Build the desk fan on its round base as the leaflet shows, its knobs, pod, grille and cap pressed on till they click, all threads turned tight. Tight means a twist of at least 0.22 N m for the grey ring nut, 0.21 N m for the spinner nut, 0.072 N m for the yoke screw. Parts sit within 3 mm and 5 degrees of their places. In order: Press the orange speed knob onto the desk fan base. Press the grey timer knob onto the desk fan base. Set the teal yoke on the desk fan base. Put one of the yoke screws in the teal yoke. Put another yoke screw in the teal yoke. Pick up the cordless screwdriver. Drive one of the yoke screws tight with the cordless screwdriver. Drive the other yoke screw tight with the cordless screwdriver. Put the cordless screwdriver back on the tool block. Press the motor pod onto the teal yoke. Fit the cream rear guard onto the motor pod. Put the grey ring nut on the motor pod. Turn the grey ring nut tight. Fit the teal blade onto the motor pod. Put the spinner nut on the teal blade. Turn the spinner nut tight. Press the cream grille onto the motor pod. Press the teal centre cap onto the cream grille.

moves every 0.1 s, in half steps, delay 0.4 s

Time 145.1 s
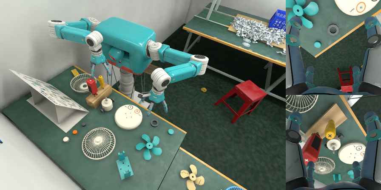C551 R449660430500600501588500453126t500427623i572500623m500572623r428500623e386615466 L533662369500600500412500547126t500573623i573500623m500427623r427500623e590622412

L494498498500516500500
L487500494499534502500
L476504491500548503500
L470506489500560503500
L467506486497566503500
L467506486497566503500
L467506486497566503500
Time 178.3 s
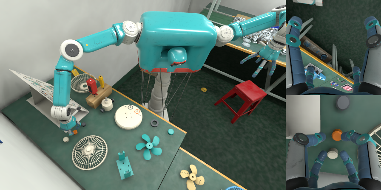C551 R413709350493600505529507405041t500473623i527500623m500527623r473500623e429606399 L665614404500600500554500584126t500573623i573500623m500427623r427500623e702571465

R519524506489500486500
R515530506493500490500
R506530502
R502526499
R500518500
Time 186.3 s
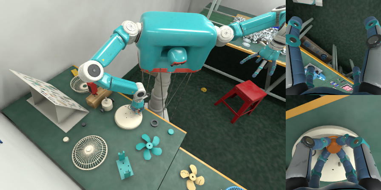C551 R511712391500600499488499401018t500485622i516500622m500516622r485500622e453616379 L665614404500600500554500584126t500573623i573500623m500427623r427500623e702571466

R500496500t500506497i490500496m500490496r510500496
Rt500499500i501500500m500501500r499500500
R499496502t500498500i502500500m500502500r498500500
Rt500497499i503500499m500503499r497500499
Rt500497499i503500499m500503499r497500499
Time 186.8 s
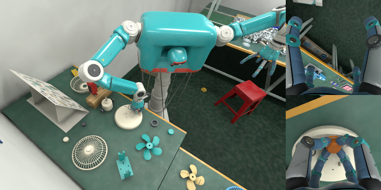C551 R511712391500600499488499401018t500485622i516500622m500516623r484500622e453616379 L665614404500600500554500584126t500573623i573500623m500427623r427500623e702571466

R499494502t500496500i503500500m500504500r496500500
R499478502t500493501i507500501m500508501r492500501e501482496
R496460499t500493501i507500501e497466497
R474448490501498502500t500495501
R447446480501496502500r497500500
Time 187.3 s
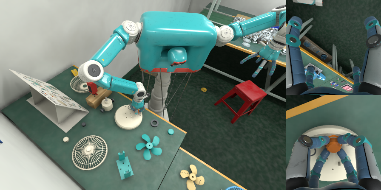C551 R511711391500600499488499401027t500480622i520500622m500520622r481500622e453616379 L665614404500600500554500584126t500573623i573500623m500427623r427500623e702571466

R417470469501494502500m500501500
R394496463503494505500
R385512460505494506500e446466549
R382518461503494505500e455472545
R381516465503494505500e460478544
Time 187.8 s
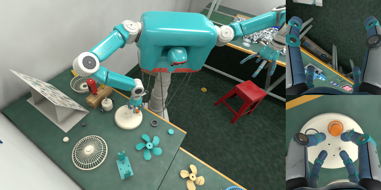C551 R503701388499600499490499400041t500473623i527500623m500527623r473500623e444602384 L665614404500600500554500584126t500573623i573500623m500427623r427500623e702570466

R380512467501494504500
R379506471499494504500e459490553
R379498473499494502500e460492557
R379488471498494501500e468486551
R382484469498494501500e478484539
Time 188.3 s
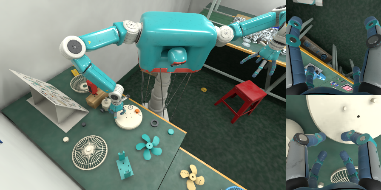C551 R472704377495600502495502400041t500473623i527500623m500527623r473500623e431595397 L665614404500600500554500584126t500573623i573500623m500427623r427500623e702570466

R384490470497494503500e486494525
R391504472497494503500e492508512
R421522479498494501500e499522496
R452536486
R479526494499498502500
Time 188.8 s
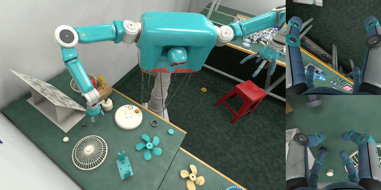C551 R439703369493600500500500400041t500473623i527500623m500527623r473500623e424592409 L665614404500600500554500584126t500573623i573500623m500427623r427500623e702571466

hold
hold
hold
R507512498501500490500
R513528498503500482500
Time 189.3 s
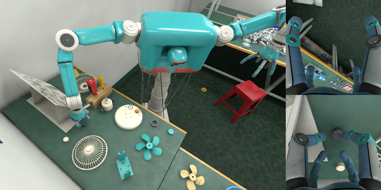C551 R424709364492600498504499400041t500473623i527500623m500527623r473500623e424597407 L665614404500600500554500584126t500573623i573500623m500427623r427500623e702570466

R508536500503500488500
R504536501501498496500
R502528501
R499518502
R499508502
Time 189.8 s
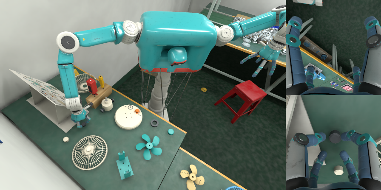C551 R425713364499600500503500400041t500473623i527500623m500527623r473500623e424601406 L665614404500600500554500584126t500573623i573500623m500427623r427500623e702570466

hold
hold
R499496502m500499500r501500500
R499492502t500506498i491500497m500490497r509500497
Rt500518492i475500488m500475488r525500488
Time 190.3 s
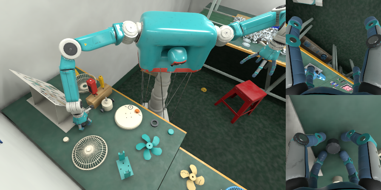C551 R426719364500600499504499400041t500473623i527500623m500527623r473500623e425605405 L665614404500600500554500584126t500573623i573500623m500427623r427500623e702570466

R499494502t500528484i462500475m500462475r538500475
Rt500498502i506500503m500503503r494500503
Rt500504499i492500498m500493498r508500498
Rt500516491i476500486m500477486r524500486
Rt500527481i463500469m500464469r537500469
Ri465500470m500466471
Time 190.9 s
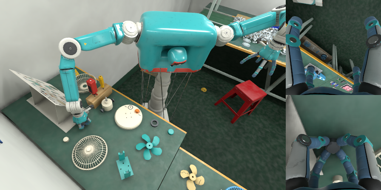C551 R426718364500600500504500400019t500482619i516500619m500515618r484500618e425604405 L665614404500600500554500584126t500573623i573500623m500427623r427500623e702570466

Ri466500471r534500471
Rt500524483i466500472
hold
hold
R502478501500498500500 Lt500496501i495500502m500505502r505500502
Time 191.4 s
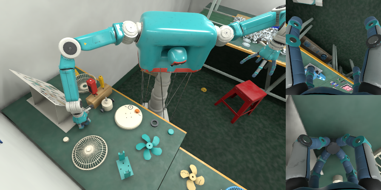C551 R426718364500600500504500400018t500483620i516500619m500514619r485500619e425604405 L665614404500600500554500584126t500573623i573500623m500427623r427500623e702570466

R506458502500492500500 Lt500484505i477500506m500523506r523500506
R524446509500478500500 Lt500495501i494500502m500506502r506500502
R551448519499464502500e497452512 Lt500485503i476500503m500524503r524500503
R581464522499454502500 Lt500506497i509500496m500491496r491500496
R603482520501448504500 Lt500496500i493500500m500507500r507500500
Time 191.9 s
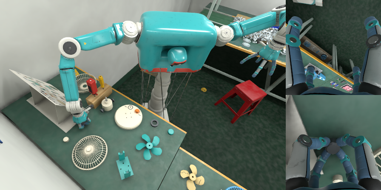C551 R426715364500600500506500400018t500483620i516500619m500514619r485500619e424601407 L665614404500600500554500584126t500571624i571500624m500429624r429500624e702570466

R611494512501446504500 Lt500509497i515500496m500485496r485500496
R613498500501448504500
R613496492503448505500
R612490487503448503500e548506437 Lt500503499
R610484493502446501500e554500439
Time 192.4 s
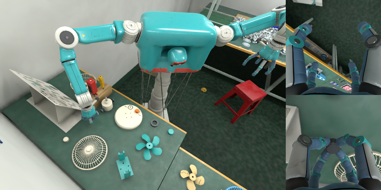C551 R445706368497600499543500410018t500483620i516500619m500514619r485500619e426594405 L665614404500600500554500584107t500562625i558500626m500442626r442500626e702571466

R608480507502446499500
R598476535502448499500
R584474560503448497500
R567476582501448496500
R554482593502448494500
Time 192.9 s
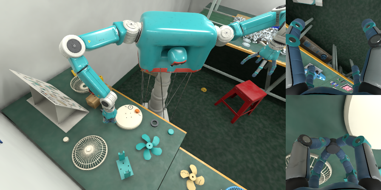C551 R476704367495600499581503442018t500483620i516500619m500514619r485500619e438595389 L665614404500600500554500584124t500569623i569500624m500431624r431500624e702571466

R542494598502450494500
R533508593501452496500e520530483
R523524571501460498500
R512534543500470500500
R503522520500484500500
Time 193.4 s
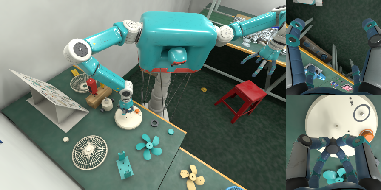C551 R495699386499600499599501488018t500483620i516500619m500514619r485500619e442597385 L665614404500600500554500584124t500569623i569500624m500431624r431500624e702571466

R500506506
hold
R500498500
hold
hold
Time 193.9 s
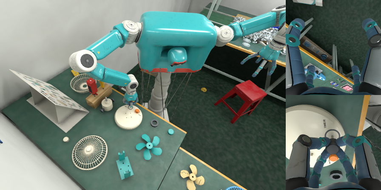C551 R499705400500600500599500516018t500483620i516500619m500514619r485500619e446604382 L665614404500600500554500584124t500569623i569500624m500431624r431500624e702571466

R498498499
hold
hold
R500498500
hold
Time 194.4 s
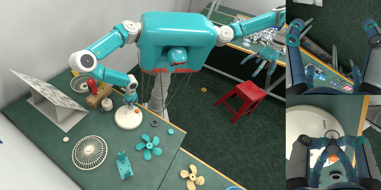C551 R499705400501600500599499515018t500483620i516500619m500514619r485500619e446604382 L665614404500600500554500584124t500569623i569500624m500431624r431500624e702571466

Rt500523484i466500471
R502506501501498502500
R503518497503498505500
R503524497505500506500
R502522499
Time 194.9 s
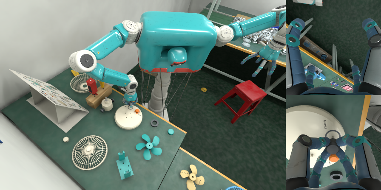C551 R499705399501600500599500515018t500483620i516500619m500514619r485500619e446604382 L665614404500600500554500584124t500569623i569500624m500431624r431500624e702571466

R500518500
R499516502
R500512500
hold
hold
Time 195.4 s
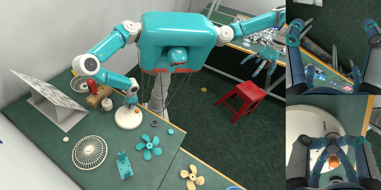C551 R500710399497600502599502516018t500483620i516500619m500514619r485500619e450608380 L665614404500600500554500584124t500569623i569500624m500431624r431500624e702571466

R500506500
R500512500
R500516500t500523485m500468473
R500520500t500524484i467500473
hold
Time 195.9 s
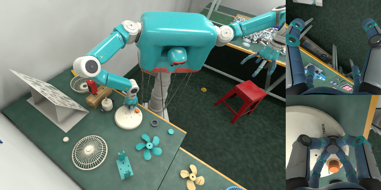C551 R500712399498600502599502516018t500483620i516500619m500514619r485500619e450610380 L665614404500600500554500584124t500569623i569500624m500431624r431500624e702571466

R500518500
hold
hold
R500512500
R500504500
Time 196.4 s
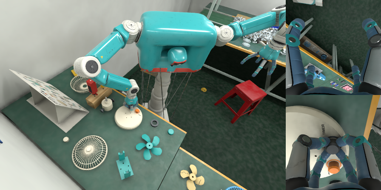C551 R500713399497600502599502516017t500483620i516500619m500514618r485500619e450610380 L665614404500600500554500584124t500569623i569500624m500431624r431500624e702571466

R500498500
R500492500
hold
hold
R502492501
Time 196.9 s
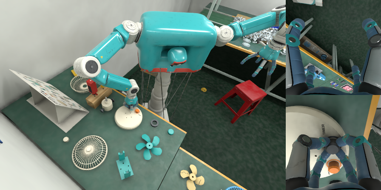C551 R500713399497600502599502516018t500483620i516500619m500514619r485500619e450610380 L665614404500600500554500584124t500569623i569500624m500431624r431500624e702571466

hold
hold
hold
R499496502t500513493i480500489m500481488r520500488
R499498502t500501500i499500500m500499500r501500500
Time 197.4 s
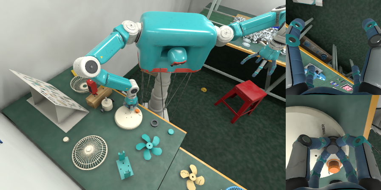C551 R500712399497600502599502516018t500483620i516500619m500514619r485500619e450610380 L665614404500600500554500584124t500569623i569500624m500431624r431500624e702571466

Rt500499500i501500500m500501500r499500500
Rt500499500i501500500m500501500r499500500
hold
R500496500t500501499i498500499m500498499r502500499
R500480500t500490501i510500501m500512501r490500501
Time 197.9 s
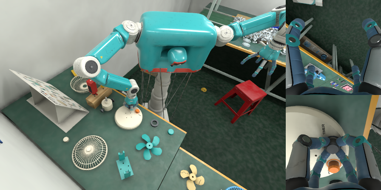C551 R500712399498600502599502516021t500481621i517500620m500515620r483500620e450610380 L665614404500600500554500584124t500569623i569500624m500431624r431500624e702571466

R502460501t500476502i524500502m500526502r476500502
R502448494498498499500t500467502i535500502m500536502r465500501
R502448486500496500500t500469501i533500501m500534501r466500501
R500450471500496500500t500473500i530500500m500530500r470500500e504444499
R500454456500496500500t500484500i521500500m500521500r479500500
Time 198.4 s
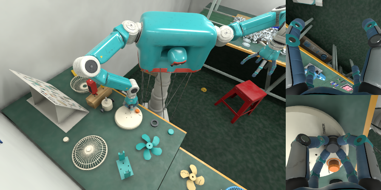C551 R500710399498600502599502516032t500476621i522500621m500521620r478500621e449607380 L665614404500600500554500584124t500569623i569500624m500431624r431500624e702571466

R497460447500494500500t500490500
R494466444501494498500t500495500
R492472441501494498500t500498500
R488476440500494500500
R485478439e488484511
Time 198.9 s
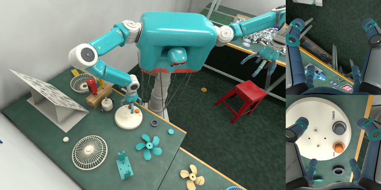C551 R500697391498600501598502519118t500434623i566500623m500566623r434500623e449592381 L665614404500600500554500584124t500569623i569500624m500431624r431500624e702571465

R480480442498496499500e481494515
R470484445498494499500e481492515
R466484446500494500500
R463482448500494500500
R460482451500494500500
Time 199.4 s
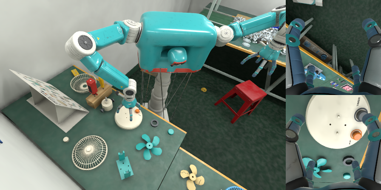C551 R497690374498600501597501524124t500431623i569500623m500569623r431500623e446585384 L665614404500600500554500584124t500569623i569500624m500431624r431500624e702570466

R457484454500494500500
R455482454498494499500
R457480454500494500500
R460480453500496500500
R464478452500496500500
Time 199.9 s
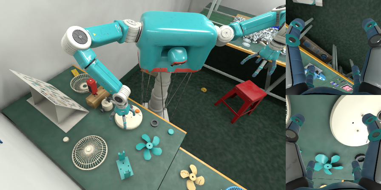C551 R487686360499600501596501529124t500431623i569500623m500569623r431500623e442583388 L665614404500600500554500584124t500569623i569500624m500431624r431500624e702570466

R465476450500494500500
R469474449498494499500
R472472448498494499500
R474472447
R475474451500496500500e514500487
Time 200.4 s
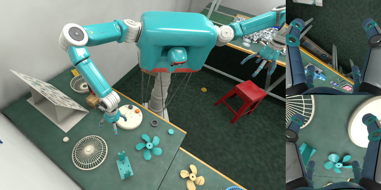C551 R476681347499600501594500534124t500431623i569500623m500569623r431500623e440583390 L665614404500600500554500584124t500569623i569500624m500431624r431500624e702570466

R480478461500496500500
R488482471499496502500
R494488486
hold
hold
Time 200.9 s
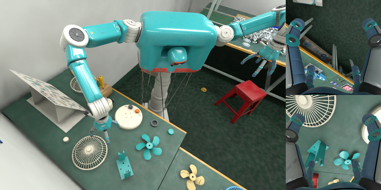C551 R469675333500600500592500538124t500431623i569500623m500569623r431500623e442583388 L665614404500600500554500584124t500569623i569500624m500431624r431500624e702570466

hold
R500498500
B500500501
B500500510
B500500527
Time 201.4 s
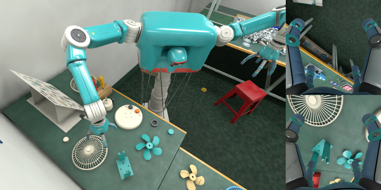C551 R468673330499600500592501540124t500431623i569500623m500569623r431500623e443583387 L665614404500600500554500584124t500569623i569500624m500431624r431500624e702570466

L501498504 B499500546
R504496501 L503498505 B499501556
B499503558
B499504553
B499506542
B500507524
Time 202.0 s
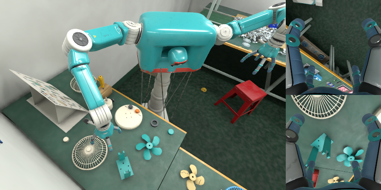C551 R479673322499600500588501548124t500431623i569500623m500569623r431500623e451584375 L669614414500600500546500589124t500569623i569500624m500431624r431500624e699570482

hold
R497498501 L499498497
hold
L498496503
hold
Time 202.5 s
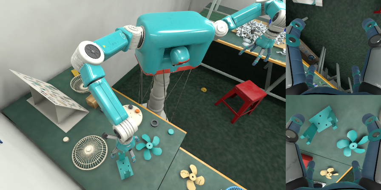C551 R499673311499600500580501560124t500431623i569500623m500569623r431500623e461584361 L674614430500600500533500594124t500569623i569500624m500431624r431500624e695570499

hold
R500498500500502500500 B500500500
R498500499500516500500
R498506496499532502500
R497510494496548502500
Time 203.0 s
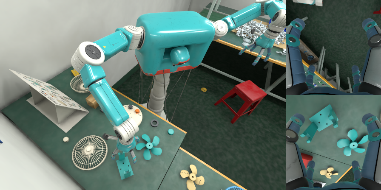C551 R499673311499600500580501560124t500431623i569500623m500569623r431500623e461583362 L674614430500600500533500594124t500569623i569500624m500431624r431500624e695570498

R497512494495560501500
R496514491492566502500e516498493
R494516490494568503500e518498492
R497514489493568500500e516502493
R496516491494568499500e513506494
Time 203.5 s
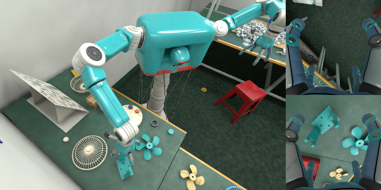C551 R498675310498600499594502535124t500431623i569500623m500569623r431500623e462584360 L674614430500600500533500594124t500569623i569500624m500431624r431500624e695570498

R496514491498568496500e513508494
R494512490499568495500
R493512489500568496500
R493512489501568494500
R494512490502566492500
